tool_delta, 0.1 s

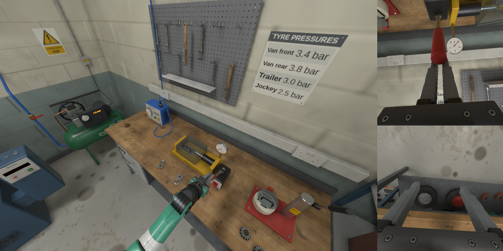R 82 867 25, 0 100 0, -77 0 63, 80. L 113 632 351, 57 45 69, -77 1 64, 8. Base. Camera 1850, 0 64 77, 100 0 0

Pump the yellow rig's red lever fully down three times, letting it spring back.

R500500500 L576501486500508500501 B500500500
